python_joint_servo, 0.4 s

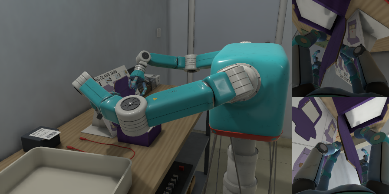R joints 66 35 -45 72 100 -74 -69, 556 -70 172, -1 68 -73, -33 69 65, 71, tips 0 -7 123, 40 0 123, 0 78 120, -9 0 125. L joints 62 49 -45 75 109 -77 -77, 552 180 175, 0 -69 -73, 30 69 -65, 71, tips 0 7 123, 40 0 123, 0 -78 121, -9 0 124. Torso joints 472. Base. Camera -22 1080 584, 38 -87 -32, -92 -39 -3
right.servo_j([1.146, 0.612, -0.784, 1.262, 1.737, -1.290, -1.211])
right.gripper.move(0.071)
right.move_thumb(0.000, -0.007, 0.123)
right.move_index(0.040, 0.000, 0.123)
right.move_middle(0.000, 0.078, 0.120)
right.move_ring(-0.009, 0.000, 0.125)
left.servo_j([1.079, 0.852, -0.782, 1.304, 1.907, -1.337, -1.345])
left.gripper.move(0.071)
left.move_thumb(0.000, 0.007, 0.123)
left.move_index(0.040, 0.000, 0.123)
left.move_middle(0.000, -0.078, 0.121)
left.move_ring(-0.009, 0.000, 0.124)
torso.move(0.472)
base.move(0.000, 0.000, 0.000)

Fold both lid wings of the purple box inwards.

right.servo_j([1.111, 0.674, -0.822, 1.446, 1.692, -1.187, -0.744])
right.move_thumb(0.000, -0.006, 0.124)
right.move_index(0.041, 0.000, 0.123)
right.move_middle(0.000, 0.078, 0.121)
right.move_ring(-0.007, 0.000, 0.124)
left.servo_j([1.018, 0.943, -0.792, 1.526, 1.873, -1.205, -0.860])
left.move_thumb(0.000, 0.006, 0.123)
left.move_ring(-0.006, 0.000, 0.123)
torso.move(0.473)
